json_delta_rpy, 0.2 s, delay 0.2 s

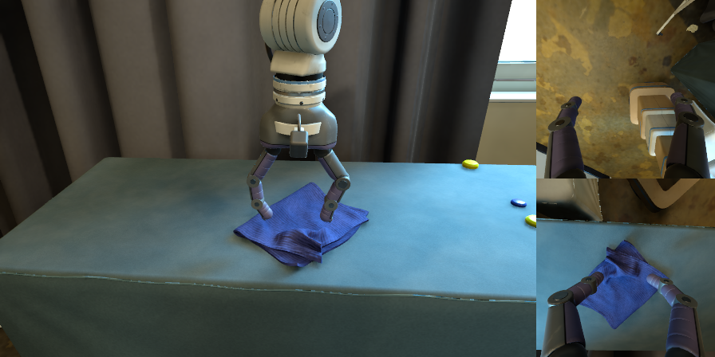R 196 -553 62, 2 0 -100, 70 71 1, 63, tips 0 -40 146, 0 39 147. L 559 279 223, 0 0 -100, 0 -100 0, 126, tips 0 75 146, 0 -74 147. Camera -123 -257 320, 71 -56 -44, -63 -78 -3

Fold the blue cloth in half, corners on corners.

{"right": {"position": {"x": 2.0, "y": 8.5, "z": -3.7}, "rotation": {"roll": 0.1, "pitch": -0.1, "yaw": -13.9}}}
